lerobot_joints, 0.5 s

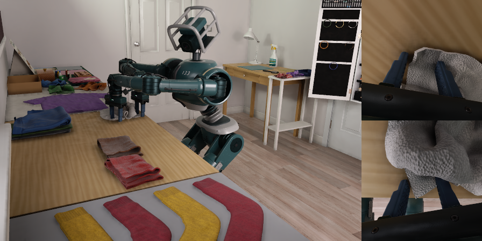R joints 96 51 -95 140 92 -90 76, 286 -168 815, 1 -5 -100, 23 -97 5, 42. L joints 95 -9 -95 70 95 -85 -71, 434 -133 815, 2 -2 -100, 50 -87 3, 44. Torso joints 242. Base. Camera 928 1504 1337, -45 -84 -30, -88 47 1
{"right_j1.pos": 95.8, "right_j2.pos": 51.1, "right_j3.pos": -94.7, "right_j4.pos": 140.3, "right_j5.pos": 91.6, "right_j6.pos": -89.9, "right_j7.pos": 75.6, "right_grip.pos": 38, "left_j1.pos": 94.8, "left_j2.pos": -9.2, "left_j3.pos": -95.1, "left_j4.pos": 69.9, "left_j5.pos": 95.5, "left_j6.pos": -85.0, "left_j7.pos": -71.3, "left_grip.pos": 40, "t1.pos": 241.6, "forward.pos": 0.0, "left.pos": 0.0, "turn_left.pos": 0.0}

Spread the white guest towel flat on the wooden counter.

{"right_j1.pos": 95.5, "right_j2.pos": 52.5, "right_j3.pos": -95.0, "right_j4.pos": 140.4, "right_j5.pos": 90.9, "right_j6.pos": -89.7, "right_j7.pos": 74.2, "right_grip.pos": 30, "left_j1.pos": 94.4, "left_j2.pos": -10.2, "left_j3.pos": -95.3, "left_j4.pos": 68.1, "left_j5.pos": 95.5, "left_j6.pos": -85.2, "left_j7.pos": -72.1, "left_grip.pos": 32, "t1.pos": 241.0, "forward.pos": 0.1, "left.pos": 0.2, "turn_left.pos": 0.0}
